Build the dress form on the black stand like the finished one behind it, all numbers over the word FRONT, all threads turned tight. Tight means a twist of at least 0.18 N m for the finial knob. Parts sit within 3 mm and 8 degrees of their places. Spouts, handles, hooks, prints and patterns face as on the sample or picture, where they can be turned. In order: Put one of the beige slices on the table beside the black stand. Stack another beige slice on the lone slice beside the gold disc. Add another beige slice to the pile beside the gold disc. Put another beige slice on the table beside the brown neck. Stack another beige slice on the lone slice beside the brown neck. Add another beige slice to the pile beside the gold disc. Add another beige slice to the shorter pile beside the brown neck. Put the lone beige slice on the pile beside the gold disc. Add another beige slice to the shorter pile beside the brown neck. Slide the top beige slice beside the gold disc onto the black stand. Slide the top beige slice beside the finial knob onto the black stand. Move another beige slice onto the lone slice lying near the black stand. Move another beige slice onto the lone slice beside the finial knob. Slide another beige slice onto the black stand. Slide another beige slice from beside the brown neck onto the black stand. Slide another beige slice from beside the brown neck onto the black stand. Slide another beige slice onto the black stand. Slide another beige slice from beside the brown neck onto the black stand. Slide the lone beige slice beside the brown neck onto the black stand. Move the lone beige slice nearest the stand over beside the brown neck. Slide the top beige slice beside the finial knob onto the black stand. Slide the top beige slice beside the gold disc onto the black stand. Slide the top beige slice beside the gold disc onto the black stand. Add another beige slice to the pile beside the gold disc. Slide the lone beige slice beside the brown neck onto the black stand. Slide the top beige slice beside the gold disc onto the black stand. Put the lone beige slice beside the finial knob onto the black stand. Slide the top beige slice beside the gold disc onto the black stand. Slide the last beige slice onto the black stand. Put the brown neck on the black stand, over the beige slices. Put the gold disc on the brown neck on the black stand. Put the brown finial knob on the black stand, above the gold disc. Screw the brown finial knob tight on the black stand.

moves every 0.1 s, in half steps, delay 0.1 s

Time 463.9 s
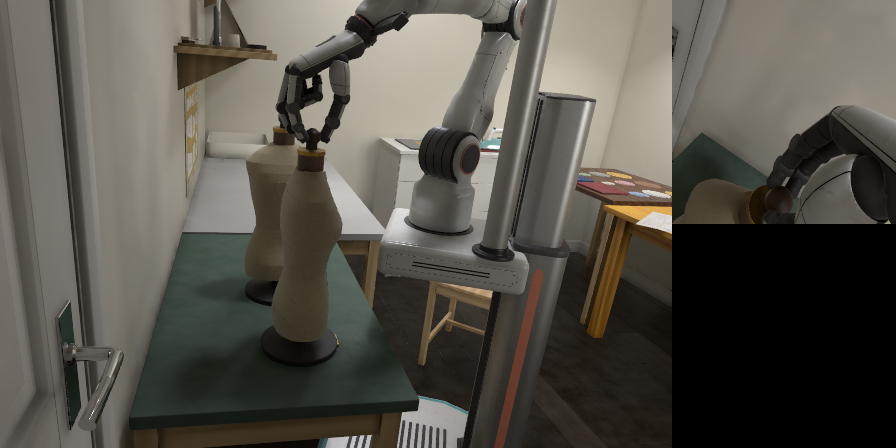C518 R493535488500600499402500480022t521545676i534587678m509589679r486560580l469559572e602469569

R500498500501584498500
R500498500503600497500
R498498499503608497500
R498498499503610499500
R500498500503610497500
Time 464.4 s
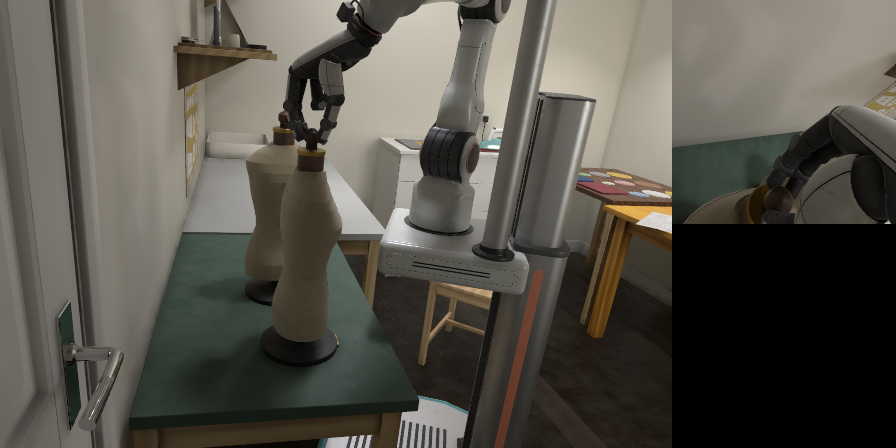C518 R493535488499600499426500568022t521544676i534587678m509588679r486560580l469559572e583462557

R498498499501612496500
R497498501501612496500
R499498502501612496500
R499498502501594498500
R499498502499570497500
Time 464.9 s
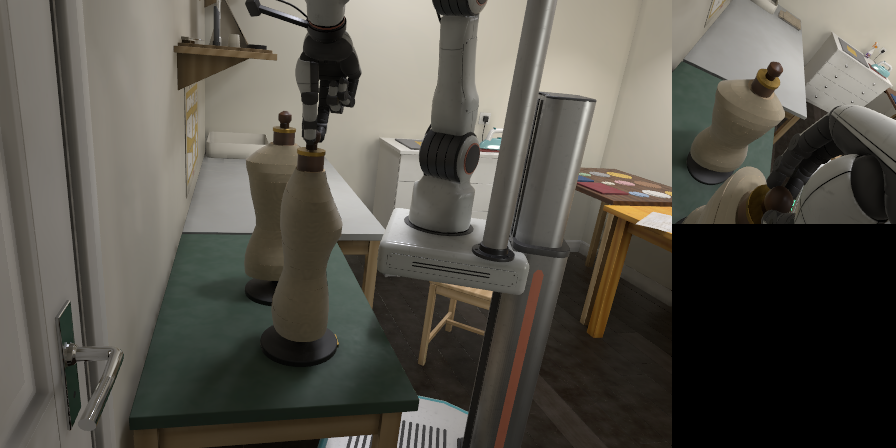C518 R493535488499600500519500598022t521544676i534587678m508588679r486560580l469559572e563461532

R499498502499542497500
hold
hold
R502496501500496500500t503516496m500490496r500501499
R500496500500488500500t501507498i499496499m500495498
